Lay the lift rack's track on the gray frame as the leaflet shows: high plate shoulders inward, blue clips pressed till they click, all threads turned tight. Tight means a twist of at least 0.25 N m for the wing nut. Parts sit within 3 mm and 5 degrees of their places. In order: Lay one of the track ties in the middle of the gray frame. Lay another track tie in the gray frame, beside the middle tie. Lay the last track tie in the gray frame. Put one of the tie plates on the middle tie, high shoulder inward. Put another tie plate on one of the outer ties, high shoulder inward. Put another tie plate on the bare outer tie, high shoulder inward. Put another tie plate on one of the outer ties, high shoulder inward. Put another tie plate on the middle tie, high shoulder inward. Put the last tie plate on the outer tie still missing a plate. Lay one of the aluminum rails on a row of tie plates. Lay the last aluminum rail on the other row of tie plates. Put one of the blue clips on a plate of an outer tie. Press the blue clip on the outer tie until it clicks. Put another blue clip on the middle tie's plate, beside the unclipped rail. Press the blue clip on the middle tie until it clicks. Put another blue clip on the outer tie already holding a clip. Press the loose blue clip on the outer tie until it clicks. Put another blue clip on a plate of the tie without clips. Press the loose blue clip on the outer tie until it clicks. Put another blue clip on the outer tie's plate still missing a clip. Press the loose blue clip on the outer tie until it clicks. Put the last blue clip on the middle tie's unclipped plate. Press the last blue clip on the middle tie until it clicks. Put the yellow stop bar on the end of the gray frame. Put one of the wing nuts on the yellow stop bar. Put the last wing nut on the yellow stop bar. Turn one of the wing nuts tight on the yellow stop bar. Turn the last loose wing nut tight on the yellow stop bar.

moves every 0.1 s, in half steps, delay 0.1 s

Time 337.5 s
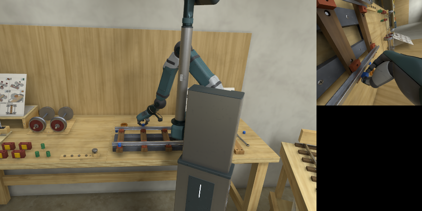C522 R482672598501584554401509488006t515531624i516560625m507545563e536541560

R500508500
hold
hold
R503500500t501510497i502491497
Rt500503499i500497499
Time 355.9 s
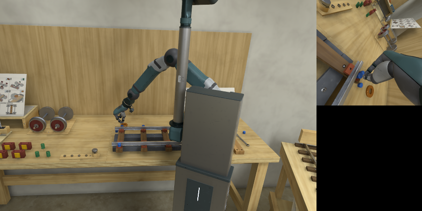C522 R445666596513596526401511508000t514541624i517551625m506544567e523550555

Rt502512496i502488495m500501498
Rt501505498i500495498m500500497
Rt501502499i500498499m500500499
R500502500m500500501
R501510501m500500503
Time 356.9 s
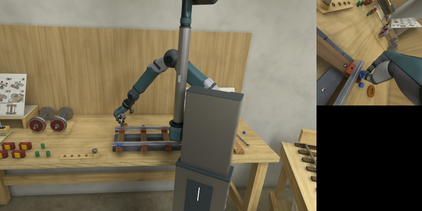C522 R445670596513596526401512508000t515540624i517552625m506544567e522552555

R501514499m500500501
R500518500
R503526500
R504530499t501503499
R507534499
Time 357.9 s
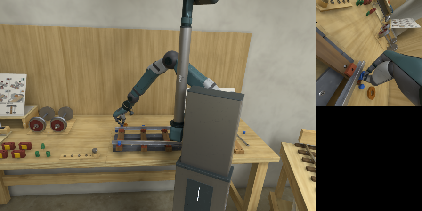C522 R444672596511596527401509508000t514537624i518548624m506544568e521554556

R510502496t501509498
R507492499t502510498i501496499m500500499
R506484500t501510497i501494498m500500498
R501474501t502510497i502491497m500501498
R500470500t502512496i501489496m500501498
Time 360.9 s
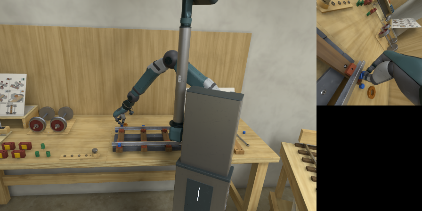C522 R445671596512596526401511508000t514540624i518550625m506544568e521553556

R503474500t502511497i501491497m500500498
R500470500t502512496i501490496m500501498
R500472500t502512496i501488496m500501498
R500482500t502505498i500496498m500500497
Rt502503499i500498499m500500499
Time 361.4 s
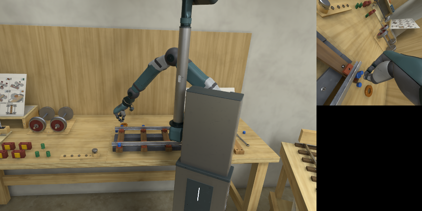C522 R445665596513596526401511508000t513541624i517551625m506545565e524549554

Ri500499499m500500501
Rt501504499i500501500m500499505
Ri500502500m500499506
Rt501504499m500499506
Rm500500504
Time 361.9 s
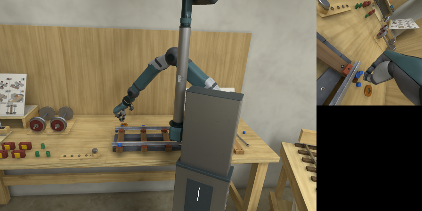C522 R445664596513596526401511508000t513539625i518549625m506543569e524549554

Rt501504499
hold
Ri500502501m500500501
hold
hold
Rt501506498i500498499m500500499
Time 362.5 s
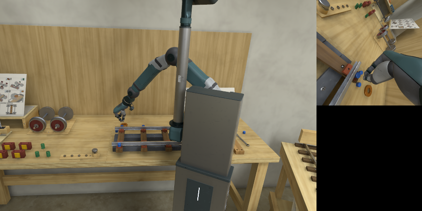C522 R445664596513596526401511508000t514539624i518551626m506543573e524549554

R500504500m500500497
R500514500
R500522500t501502499i500502500m500500499
R501528501m500500501
R501526501m500500502
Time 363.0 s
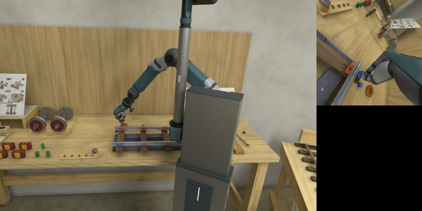C522 R445667596513596526401512508000t513539624i518549625m506543570e523550555

R500518500t501504499i500501500
R501512499
R501514499m500500499
R501520499i500502500m500500499
R501526499
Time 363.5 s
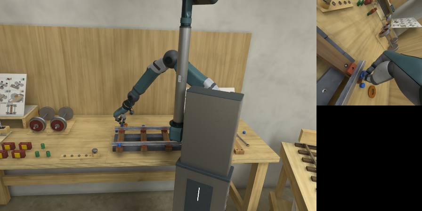C522 R445671596513596526401511508000t513538624i518548624m506543572e522553556

R504530499i500504501
R506534500t501505498
R507538499t501505498
hold
Ri500506501
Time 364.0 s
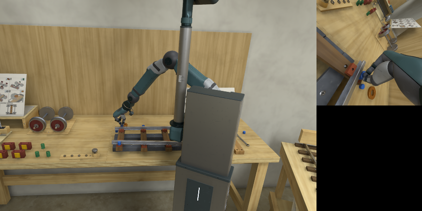C522 R444672596511596527401509508000t513536625i518545623m506543571e521554556

Rt501507498m500500499
Ri500507502m500500498
Ri501507502m500500498
Rt501506498i501507502m500500498
R510530496i501507502
R510520496i501508502
R510508496i501508501
R510498496t501505498
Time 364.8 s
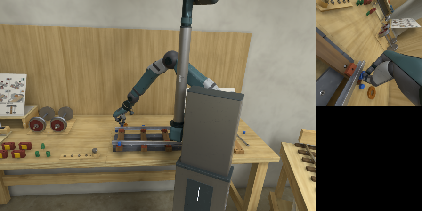C522 R444672596512596526401510508000t513536624i519545624m506543568e521554556

R507490499
R503480500i500503501
R500472500t500505498i500497499
R501470499t501510497i500490497m500501498
R501476501t500492501i498505500m500500506
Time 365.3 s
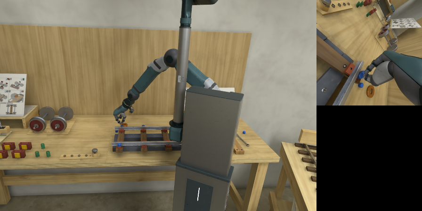C522 R445668596513596526401511508000t513541622i520552625m506543568e523551555

R501488501t501492501i499505500m500500504
R500496500t501494502i499504502m500500506
Rt501497501i499503501
Ri499499501
Rt500501501i499496500
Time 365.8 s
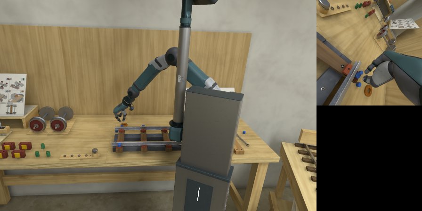C522 R445664596513596526401511508000t514535623i518556626m506544574e524549554

Rt500501501
Rt501502500
R500504500t501493500i499509499
R501512499t501488500i498517499
R501518499t500489500
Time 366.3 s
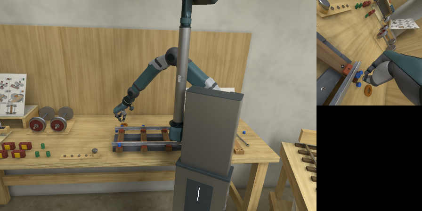C522 R445665596513596526401511508000t515535624i517554626m506544574e524549554

R501522499t500494500i499509500
R501518499i499503500
R501510499
R500506500
R500512500
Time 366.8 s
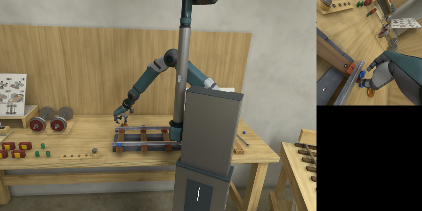C522 R446669595513596526401512508017t515524624i515569625m506544575e523551555

R500518500t500501500
R500522500
R500518500
hold
R501502499
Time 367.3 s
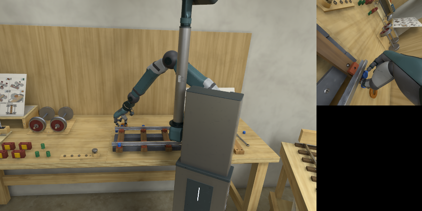C522 R446673596513596526401512508017t515525624i515569625m506544575e521554556

Rt500503500i500497500
Rt500505500i500496500
Ri500496500
Rt500504500i500496500
Rt500504500i500496500
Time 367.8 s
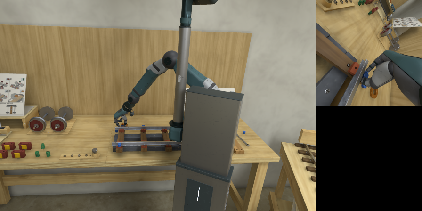C522 R446673595513596526401511508011t515529624i515566625m506544575e521554556

Ri500496500
Rt500504500i501495500
Rt500502499i500497499
Rt501505498i501494498m500500498
Rt501509497i501491497m500500497
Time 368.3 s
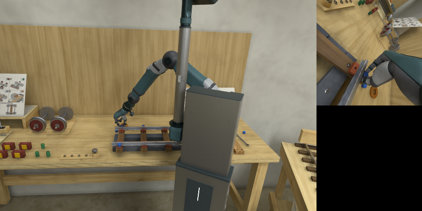C522 R446673595513596526401511508006t515531625i516562626m506544575e521554556

Ri501492498m500500497
Rm500500497
Rm500500497
R501498501m500500497
R501496501m500500497
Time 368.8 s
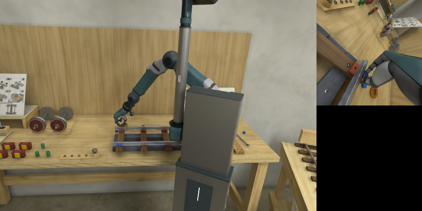C522 R446673595513596526401511508005t515532624i515561625m507544570e521554556

R500494500
R500492500m500500497
hold
Rm500500497
hold
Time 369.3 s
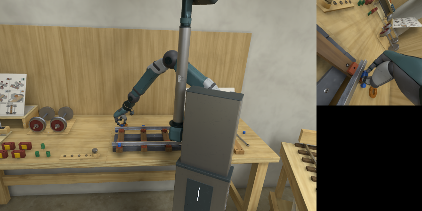C522 R446672596513596526401511508005t515533624i515561625m507544566e521553556

Rm500501497
hold
R500494500
R500486500
R501480499
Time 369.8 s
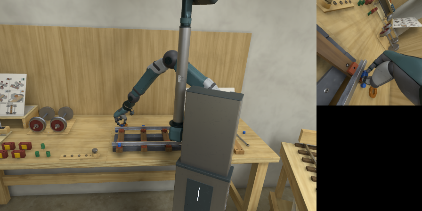C522 R446672596513596526401511508005t515533624i515561625m507545563e522553556

R501480499
R500486500
hold
hold
hold
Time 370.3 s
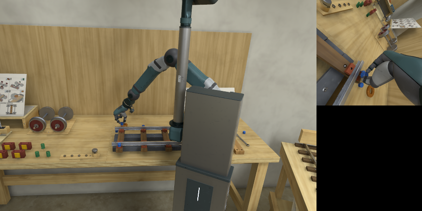C522 R446668596513596526401511508005t515533624i515561625m507545563e523551555

R499502499501496496500
R499506499501492493500
R499508499500492492500
R499506499500492492500t500509498i501492497
hold
R501502499
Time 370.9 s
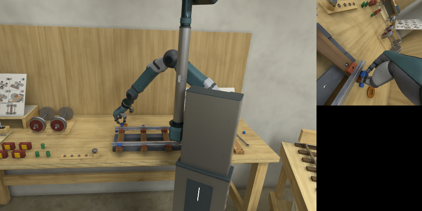C522 R445669595517595527401517503005t515533624i515561625m507545563e522552555

hold
hold
R500500500500496497500
R499500499500494494500
R499502499500494494500
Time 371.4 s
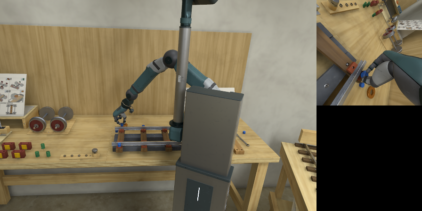C522 R446670595518594528402518501005t515533624i516561625m507545563e521553555

R499502499501494496500
R500500500
R500502500
R500506500
R500510500
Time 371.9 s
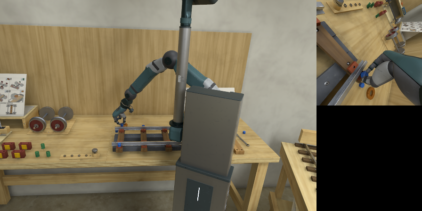C522 R445670595520594529402522497005t515533624i516561625m507545563e521554555

R500512500
R501512499
R501508499
hold
hold
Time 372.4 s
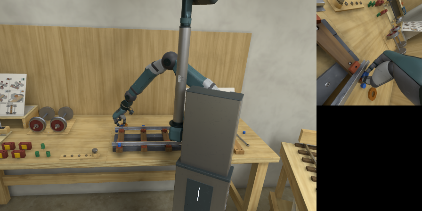C522 R445673595520594529402522497005t515533624i516561625m507545563e520555556

Rt502509497i501493498
Rt502507498i501495499
R501498501t500502500i500498500
R503498503t499499500i500501500
Rt499496500i500503499
